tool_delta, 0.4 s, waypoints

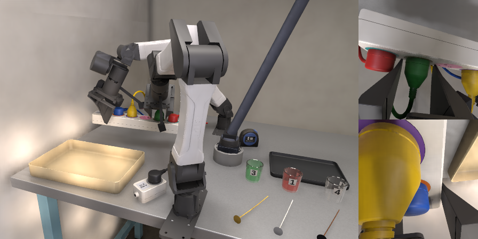R -245 326 891, -46 89 2, -9 -3 -100, 62. L -63 305 881, -5 67 74, -100 -5 -2, 51. Camera 424, 1 34 94, 100 -4 0

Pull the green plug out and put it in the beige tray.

R499500500500500500490 L500498500500501500474
